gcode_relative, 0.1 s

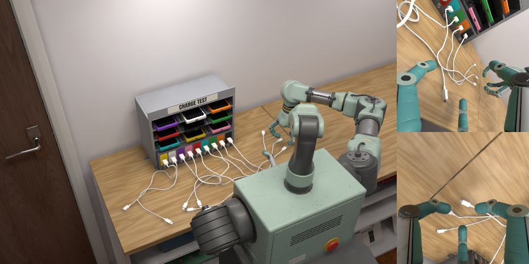R 524 -341 53, 0 0 -100, -33 94 0, 48, tips 0 -32 133, 28 16 133, -28 16 132. L 399 -171 74, 93 -14 -34, 34 -5 94, 110, tips 0 63 146, 54 -31 147, -55 -31 147. Base. Camera -544 495 1253, 69 -30 -66, -42 -91 -3

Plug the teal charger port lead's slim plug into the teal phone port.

T1 G91 G1 X0.0 Y0.0 Z0.0 A0.0 B0.0 C0.0 S48.5
T2 G91 G1 X1.2 Y2.5 Z4.6 A0.1 B-1.5 C0.1 S103.5
T2 M100 (thumb) 0.0 -7.0 -0.2
T2 M100 (index) -4.8 3.3 -0.1
T2 M100 (middle) 4.4 2.1 0.0
